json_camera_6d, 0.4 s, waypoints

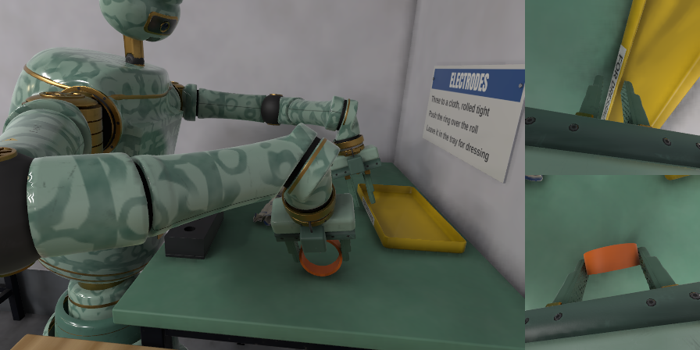R 93 125 554, 22 67 71, 97 -8 -23, 67. L 241 59 820, 30 94 18, 95 -27 -18, 26. Base. Camera 1184, 3 -95 -30
{"right": {"position": [0.093, 0.125, 0.554], "rotation": [0.097, -0.739, 0.667, 0.970, -0.080, -0.230], "gripper": 0.067}, "left": {"position": [0.241, 0.059, 0.820], "rotation": [0.122, -0.225, 0.967, 0.946, -0.268, -0.182], "gripper": 0.026}, "base": [0.000, 0.000, 0.000]}

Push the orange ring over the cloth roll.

{"right": {"position": [0.072, 0.100, 0.569], "rotation": [0.092, -0.743, 0.663, 0.971, -0.081, -0.226], "gripper": 0.052}, "left": {"position": [0.199, 0.020, 0.808], "rotation": [0.192, -0.207, 0.959, 0.960, -0.163, -0.227], "gripper": 0.060}, "base": [0.000, 0.000, 0.000]}
